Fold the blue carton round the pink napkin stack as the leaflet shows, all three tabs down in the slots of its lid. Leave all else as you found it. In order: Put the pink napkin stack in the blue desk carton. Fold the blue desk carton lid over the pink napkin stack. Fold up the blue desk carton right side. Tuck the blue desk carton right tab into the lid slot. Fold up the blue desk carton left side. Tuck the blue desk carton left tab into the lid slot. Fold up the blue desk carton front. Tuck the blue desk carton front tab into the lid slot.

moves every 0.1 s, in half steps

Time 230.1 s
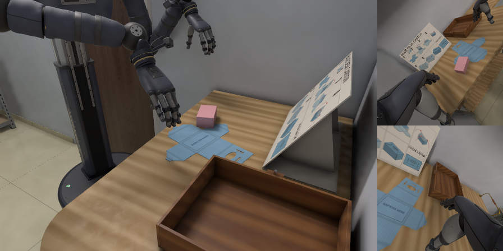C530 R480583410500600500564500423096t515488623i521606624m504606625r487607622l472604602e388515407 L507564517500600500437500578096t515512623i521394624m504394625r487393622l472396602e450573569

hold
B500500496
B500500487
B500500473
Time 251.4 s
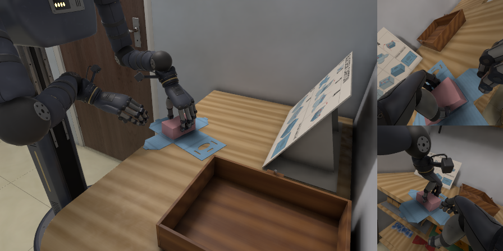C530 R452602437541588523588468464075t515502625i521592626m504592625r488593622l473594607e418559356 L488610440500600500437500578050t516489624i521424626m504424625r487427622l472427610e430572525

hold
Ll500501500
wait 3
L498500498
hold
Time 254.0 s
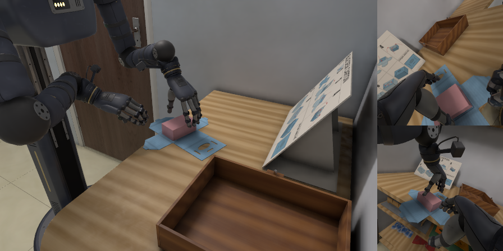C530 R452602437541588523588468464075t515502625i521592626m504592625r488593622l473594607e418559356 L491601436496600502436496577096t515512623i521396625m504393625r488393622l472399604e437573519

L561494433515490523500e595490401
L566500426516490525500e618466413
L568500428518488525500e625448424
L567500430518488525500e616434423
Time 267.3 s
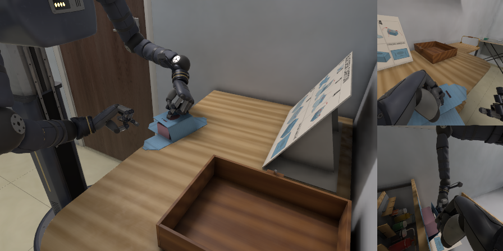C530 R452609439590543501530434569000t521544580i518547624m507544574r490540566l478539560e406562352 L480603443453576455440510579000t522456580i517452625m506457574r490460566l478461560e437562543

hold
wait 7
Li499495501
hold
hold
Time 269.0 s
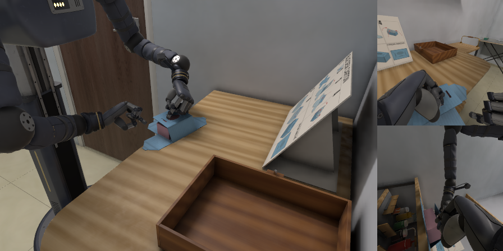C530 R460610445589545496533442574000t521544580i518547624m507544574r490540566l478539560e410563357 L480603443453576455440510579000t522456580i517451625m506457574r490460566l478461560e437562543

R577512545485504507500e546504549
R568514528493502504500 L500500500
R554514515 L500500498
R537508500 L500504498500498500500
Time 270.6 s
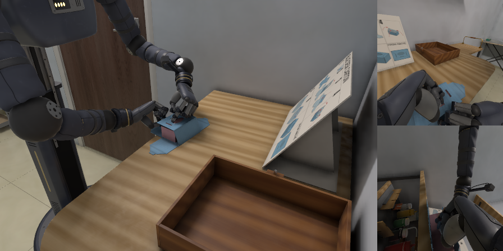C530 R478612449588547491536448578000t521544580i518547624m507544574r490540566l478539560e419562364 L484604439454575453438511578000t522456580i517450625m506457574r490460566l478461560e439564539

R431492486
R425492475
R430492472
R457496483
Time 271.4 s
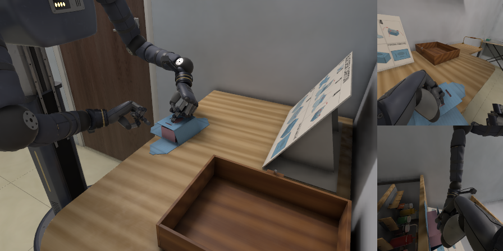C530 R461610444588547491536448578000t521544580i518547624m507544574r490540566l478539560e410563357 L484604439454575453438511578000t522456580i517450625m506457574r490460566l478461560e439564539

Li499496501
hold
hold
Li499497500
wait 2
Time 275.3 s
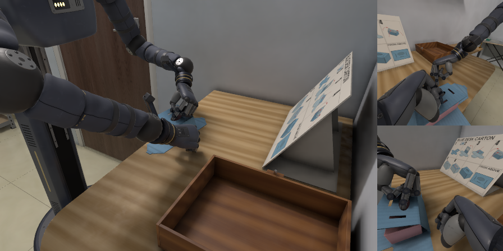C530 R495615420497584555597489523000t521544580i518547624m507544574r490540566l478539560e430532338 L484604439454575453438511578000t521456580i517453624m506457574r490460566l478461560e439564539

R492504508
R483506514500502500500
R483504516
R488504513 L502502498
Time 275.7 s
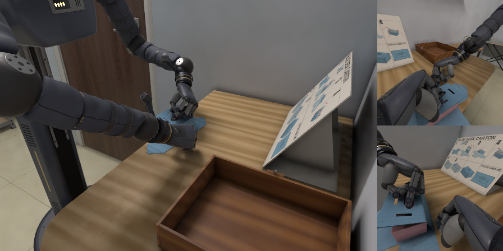C530 R492616422497584555597489522000t521544580i518547624m507544574r490540566l478539560e429534339 L484604439454575453438511578000t521456580i517453624m506457574r490460566l478461560e439564539

R490502508500504500500 L505502497497504497500
R491500504500508500500 L507500496494506493500
R490500502500510500500e491504496 L507500494492508492500
R490500502500510500500 L505500495492510490500
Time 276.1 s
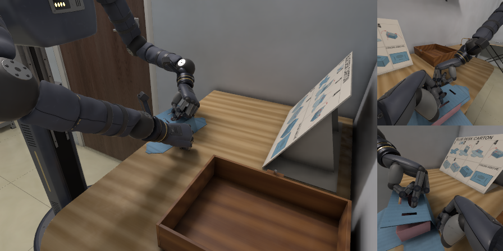C530 R491616423500584555598489518000t521544580i518547624m507544574r490540566l478539560e428536338 L485604438455575453441515580000t521456580i517453624m506457574r490460566l478461560e440565538

R490500502500510500500 L503502495490512490500
R490500502500512500500i499501500 L503502495490512490500t500500501
R490500502500510500500 L503502495492510492500i500497501
R492502502500508500500 L503504497492508493500
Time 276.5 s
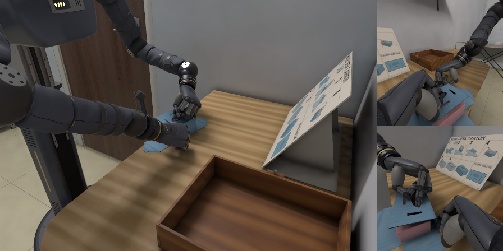C530 R488616423505584554599489509000t521544580i517547624m507544574r490540566l478539560e425538338 L486605437456576451451526583000t521456580i518454624m506457574r490460566l478461560e441566536

hold
R498500502500502500500i499502501 Li499496501
hold
R498500500 L500500498
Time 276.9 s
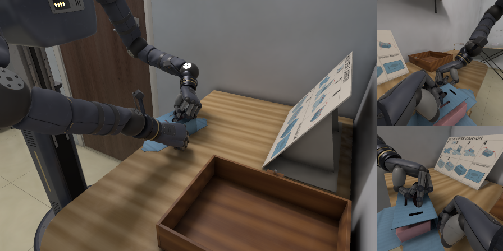C530 R488616424506584554599489506000t521544580i517548625m507544574r490540566l478539560e424539338 L487605437457575450453528584000t521456580i518454624m506457574r490460566l478461560e441566535

L500500498500500498500i499495501
R498500500i500499500 L502502498499502494500
R496502499500498500500 L501504496498500490500t501500500
L501506496495500485500i499494502
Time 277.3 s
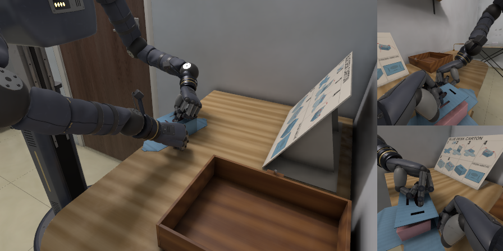C530 R487616424506584554599489507000t521544580i517550625m507544574r490540566l478539560e424539337 L487605437460577450454531584000t521456580i517454624m506457574r490460566l478461560e441566535

L500508498491500479500
L500508500491500479500i499494502
L500506500494500481500t499500501
Ri500498499 L500506500495500485500
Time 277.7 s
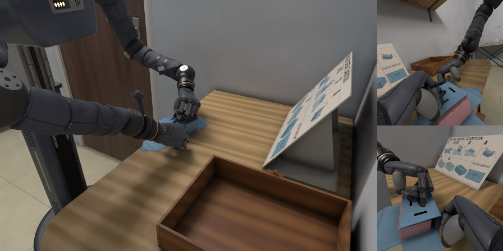C530 R487616423506584554599489507000t521544580i517549625m507544574r490540566l478539560e423539337 L488607436471579446460542582000t522455580i517450625m506457574r490460566l478461560e436568534

L500506500495500489500t499501501i499498500
hold
Ri500501500
Li499498501
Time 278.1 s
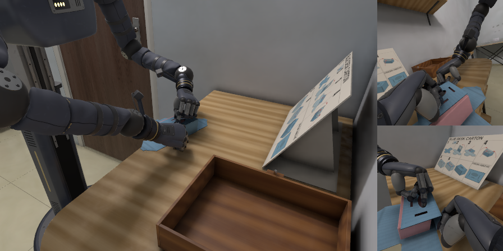C530 R487617423506584554599489507000t521544580i517547624m507544574r490540566l478539560e423539337 L488607436475579444462545581000t521456581i517450625m506457574r490460566l478461560e435568534

Lt500501500
L500502500i500499500
L500496502
L498490502i499500500
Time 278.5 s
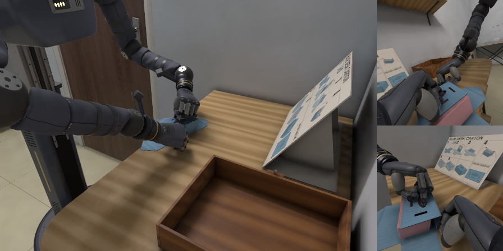C530 R487617423505584554599489507000t521544580i517547624m507544574r490540566l478539560e423539337 L488607436475579444462545581000t521456580i517451624m506457574r490460566l478461560e435568534

L495492505i500500501
L493498506
L495504503505500495500i500499500
Ri499502501 L498508500508500490500t500499500i500501500
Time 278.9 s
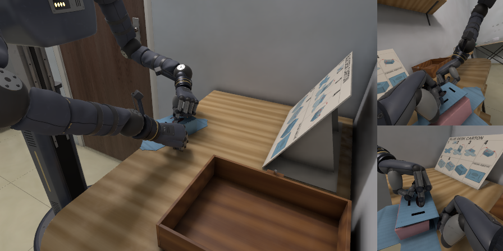C530 R487617424505584554599489507000t521544580i518546624m507544574r490540566l478539560e423539337 L487606437477581445463544582000t521457581i517451625m506457574r490460566l478461560e434567536

L500510500507500492500i500502500
L500510500
Ri499502500 L500508500
Ri499502500 Lt499500500
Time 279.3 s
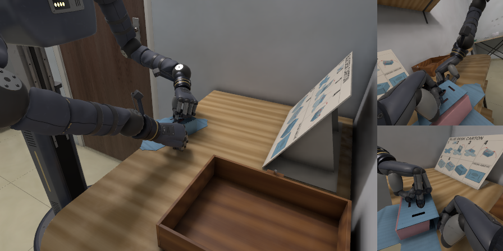C530 R487617424505584554599489507000t521544580i517547624m507544574r490540566l478539560e423539337 L487607437479583448465543583000t521456580i517452625m506457574r490460566l478461560e434567536

hold
Ri500502501
R495496497500500498500
R474480475490500490500
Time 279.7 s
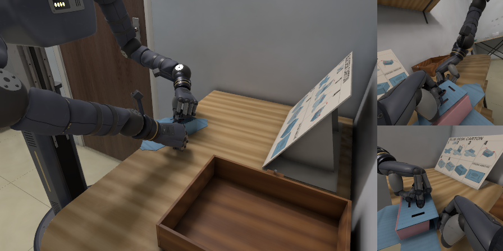C530 R487616423506584554599488507000t521544580i517547624m507544574r490540566l478539560e423539337 L487607437479583448465543583000t520456580i517452624m506457574r490460566l478461560e434567536

R452466457479498480500i500501500
R437466467468492468500e447488462
R434474490461488461500e457504481 Lt501500500
R442488515460488458500e470524502
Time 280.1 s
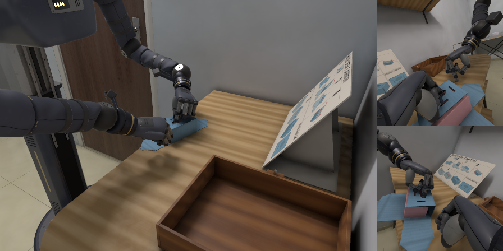C530 R475610416524591535594469517000t521544580i518546624m507544574r490540566l478539560e412537329 L487607437479583448465543583000t521456580i517452624m506457574r490460566l478461560e434567536

R452500531458486458500i499502501
R455504538458486458500
R455506538458486458500
R455506537458488458500e496546540
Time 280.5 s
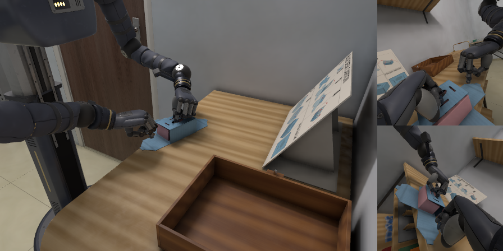C530 R465610422551586510577450539000t521544580i517548624m507544574r490540566l478539560e409546335 L487608437479583448465543583000t521456580i517452624m506457574r490460566l478461560e434567536

R456508534458488458500e499544541
R457510536458486458500e493544542
R460516533458486458500e494542546 Lt499500500
R478544529458488458500e500544557 Li500499500
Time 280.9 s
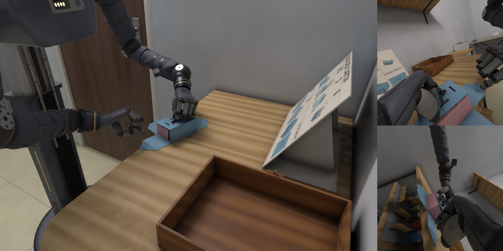C530 R457611429576564491554445563000t521544580i517548625m507544574r490540566l478539560e408556345 L487607437479583448465543583000t521456580i517452624m506457574r490460566l478461560e434567536

R497568525463488461500e506544564
R508552510477492478500
R513524493 Li499498501
R515508482500500500500 Li500499500
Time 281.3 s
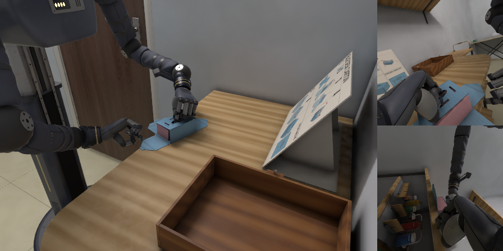C530 R458621431587547486540449576000t521544580i517548625m507544574r490540566l478539560e409562354 L487608437479583448465543583000t521456580i517453624m506457574r490460566l478461560e434567536

R514500481 Li499498501
R512488487
R507480494502502502500 Li499497501
R505476495513510501500 Li500498500
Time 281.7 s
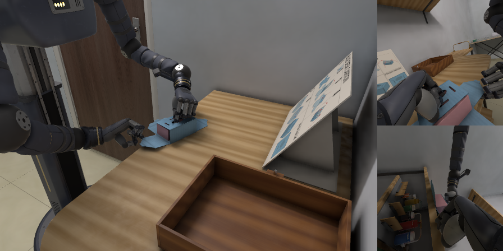C530 R460619429587547486540448576000t521544580i517547624m507544574r490540566l478539560e409560351 L487607437479583448465543583000t521456580i517452625m506457574r490460566l478461560e434567536

R507476492526518498500 Lt501500501i500499500
R506476499541526499500
R507476505551534499500e481526533
R508476508557540498500e481530543
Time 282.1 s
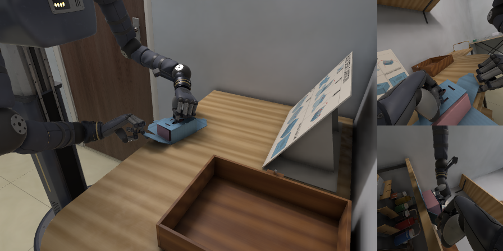C530 R461614428584552484553430548000t521544580i517547624m507544574r490540566l478539560e405563354 L487608437479583448465543583000t521456581i517449625m506457574r490460566l478461560e434567536

R510476510561542499500e476532548 Li500502499
R514478509561542499500e476528550 Lt500501500
R518480506561542499500e481526551 Li500503499
R523482503561542499500e484522549 Lt499501500i500504499
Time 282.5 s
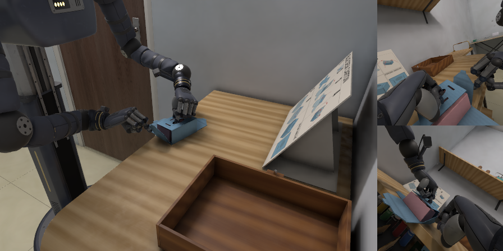C530 R464609430579559484559420493000t521544580i517547624m507544574r490540566l478539560e401570365 L487608437479583448465543583000t522456581i517449625m506457574r490460566l478461560e434567536

R527482500561542499500e486520548
R528482498561542499500e478518548 Lt499500500i501507498
R528484496561542499500i500501500e466518550 Li501506498
R523484495557540500500
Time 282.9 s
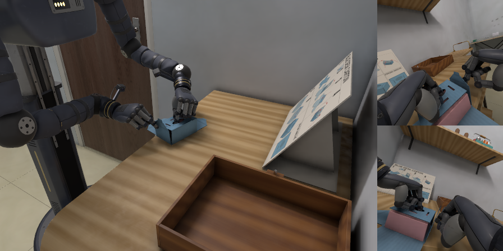C530 R469606430575565488550433445000t521544580i517547624m507544574r490540566l478539560e395574376 L487607437479583448465543583000t521456581i517451625m506457574r490460566l478461560e434567536

R520484496551534499500
R512488497531520499500
R504496499
Lt500499499
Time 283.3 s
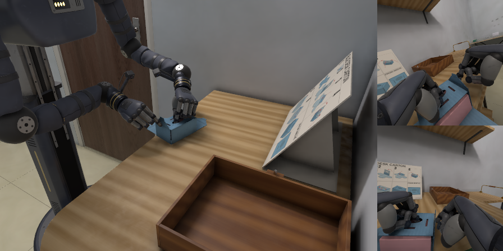C530 R473603429573568494535454418000t521544580i517548624m507544574r490540566l478539560e393575381 L487607437479583448464544583000t521456580i518455624m506457574r490460566l478461560e434567536

hold
hold
Li499500500
R500500502 Lt501499500i499500500
R502500502i500499500
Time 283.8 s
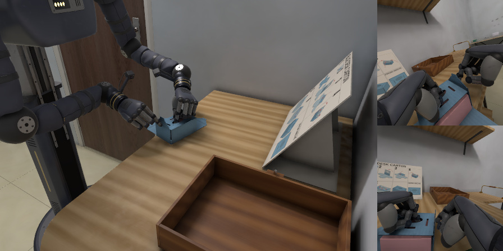C530 R473603429573568493536454419000t521544580i517548624m507544574r490540566l478539560e393575381 L487607437479583448465543583000t521456580i517453624m506457574r490460566l478461560e434567536

Ri500498499 Li500499500
Ri501496499
Ri501496498
Li500498501
R500496500i500497499
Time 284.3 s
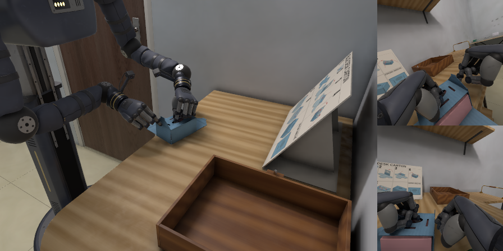C530 R473603429573568493536454419000t521544580i518544623m507544574r490540566l478539560e393575381 L487607437479583448465543583000t522456580i518453624m506457574r490460566l478461560e434567536

R504484499500494500500i500497499 Li499498501
R507472496500490500500 Lt499500500i499500500
R508470498i500499499
R507476503500498500500i500499499 Lt499501500
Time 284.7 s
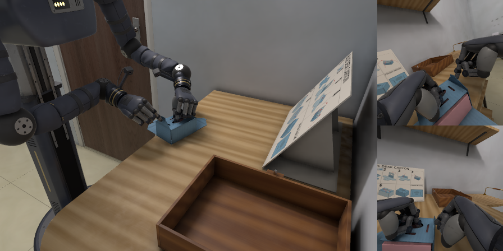C530 R474598429573568497539454421000t521544580i518542622m507544574r490540566l478539560e394574378 L487608437479583448465543583000t521455580i517451625m506457574r490460566l478461560e434567536

R508484508
R510492510
R510500510
R508504507i500499500
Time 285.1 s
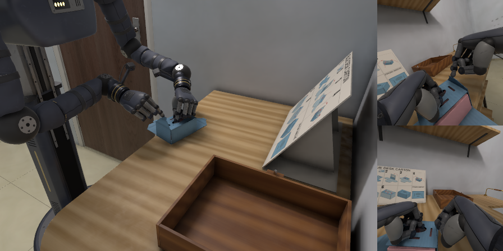C530 R476596431574568497539454421000t521544580i518542622m507544574r490540566l478539560e395575380 L487608437479583448465543583000t521456580i517451625m506457574r490460566l478461560e434567536

R507504505 Li500501499
R505504505i500498500
R505504503 Lt500501501i500501499
R505506503i500499499 Li500502500
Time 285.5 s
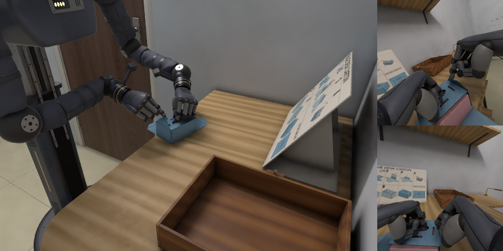C530 R477597432574568497539454421000t521544580i518542622m507544574r490540566l478539560e396575381 L487607437479583448465543583000t521456580i517452624m506457574r490460566l478461560e434567536

Ri500500499
R502504502i500502500 Lt501500500i500502500
R500506502
R500506502i499502501
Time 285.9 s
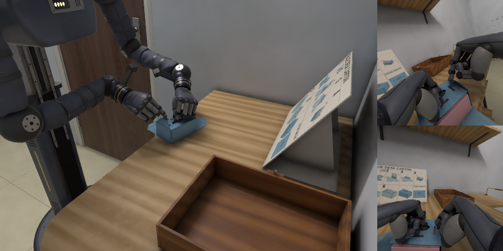C530 R477598432574568497539454421000t521544580i518543622m507544574r490540566l478539560e396575382 L487608437479583448465543583000t521456580i517453624m506457574r490460566l478461560e434567536

R502506500
R502506500
Ri500499500
Ri500501501 Lt499500500
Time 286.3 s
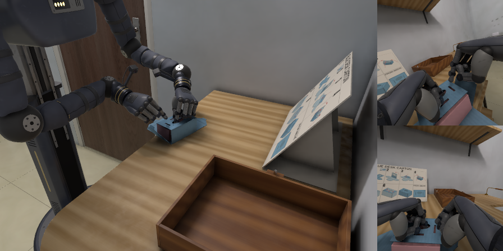C530 R477599432573568497539454421000t521544580i518544623m507544574r490540566l478539560e396575382 L487608437479583448465543583000t522456580i517453624m506457574r490460566l478461560e434567536

R500500500i499503502
Li499500500
R497500497e504498491
R479492478e489498470
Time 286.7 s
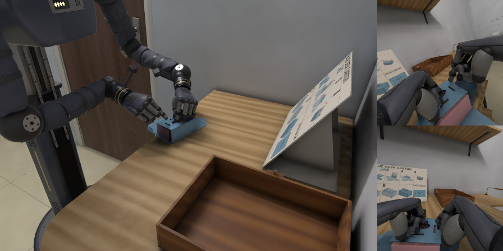C530 R477599432573568497539454421000t521544580i517546624m507544574r490540566l478539560e396575382 L487607437479583448465543583000t521456580i517452625m506457574r490460566l478461560e434567536

R458486458e470496449
R448494448 Li500501500
R448508448 Lt500499500
R459522462
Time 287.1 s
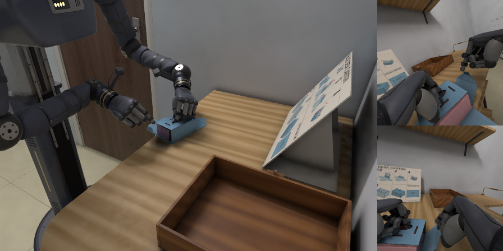C530 R467598422573568497540454421000t521544580i517546624m507544574r490540566l478539560e388573370 L487607437479583448465543583000t521456580i517452625m506457574r490460566l478461560e434567536

R476532476
R495540495500500500500
R510536510
R520510518e520504518 Lt500501501
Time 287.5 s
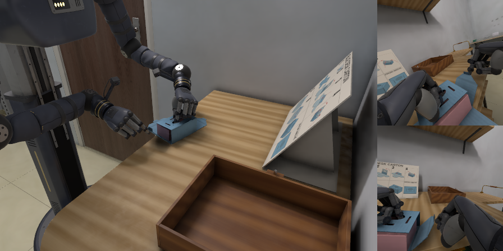C530 R465605420574568497539454421000t521544580i517546624m507544574r490540566l478539560e386573370 L487608437479583448465543583000t521455580i517452625m506457574r490460566l478461560e434567536

R523482522
R526476523
R526480525
R531484530 Li500502499
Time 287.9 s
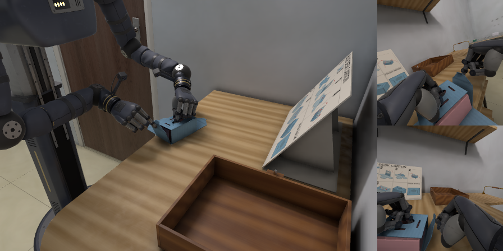C530 R470602425574568497539454421000t521544580i517546624m507544574r490540566l478539560e391574374 L487608437479583448465543583000t521456580i517452625m506457574r490460566l478461560e434567536

R534488532
R528494527 Lt500501500i500502499
R518500519i500502501 Li499500500
R513504512 Li500499501
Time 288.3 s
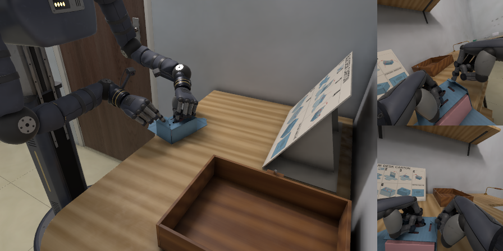C530 R476600431573568497539454421000t521544580i517547624m507544574r490540566l478539560e395575380 L487607437479583448465543583000t521456580i517453624m506457574r490460566l478461560e434567536

R510506508e513500505
R507508505 Li500501499
R505506503
hold
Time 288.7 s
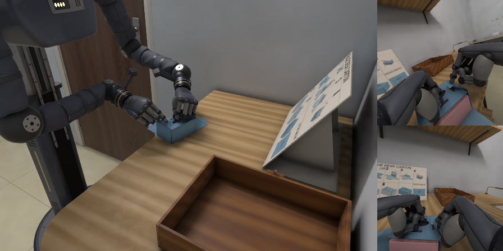C530 R477601432574568497539454421000t521544580i517548625m507544574r490540566l478539560e397575382 L487607437479583448465543583000t521457580i517454624m506457574r490460566l478461560e434567536

Lt500499500
Ri499500500
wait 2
R500504500
R500506502i500499500
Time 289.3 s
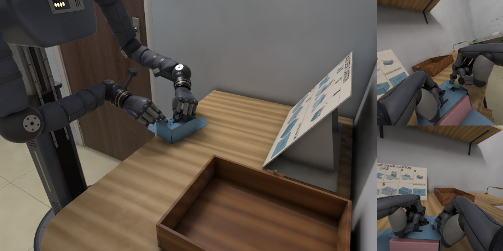C530 R477601432574568497539454421000t521544580i517549625m507544574r490540566l478539560e396575382 L487607437480583448465543583000t521456580i518454624m506457574r490460566l478461560e434567536

R500504500
R497502497 Lt500499500i499498501
R494502493
R494502493
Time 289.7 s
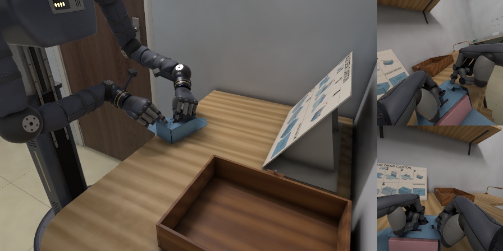C530 R476602431574568497539454421000t521544580i517549625m507544574r490540566l478539560e396575381 L487607437479583448465543583000t521456580i517453624m506457574r490460566l478461560e434567536

Ri500498499 Lt500499500i499498500
hold
R500502500i500497499
Ri499500500 Li499497501
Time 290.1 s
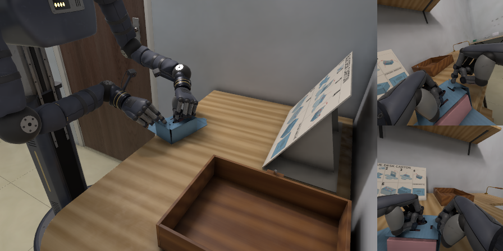C530 R476602431574568497539454421000t521544580i517549625m507544574r490540566l478539560e396575381 L487608437479583448465543583000t521455580i517453624m506457574r490460566l478461560e434567536

hold
R498504500i500498499
R498504498i500497499 Li500499500
Lt500501500
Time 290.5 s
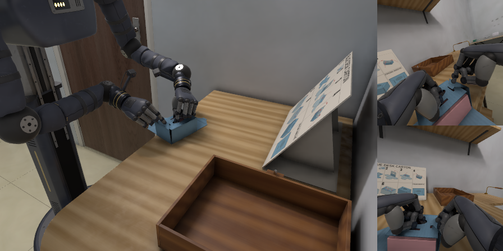C530 R476602431574568497539453421000t521544580i517549625m507544574r490540566l478539560e395575381 L487607437479583448465543583000t521455580i517451625m506457574r490460566l478461560e434567536

Li500501500
Li500502499
Lt500501501
Li500501500
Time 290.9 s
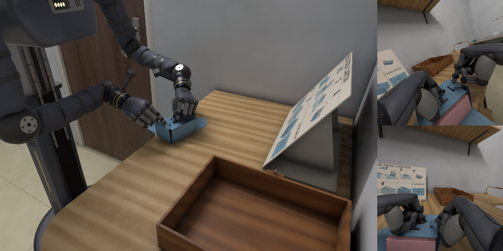C530 R476602431574568497539453421000t521544580i517548625m507544574r490540566l478539560e395575380 L487608437479583448465543583000t521455580i517452624m506457574r490460566l478461560e434567536

Li499496501
R500502502 Li499497501
R502504502 Lt499501500i500502499
R502504502i500497499
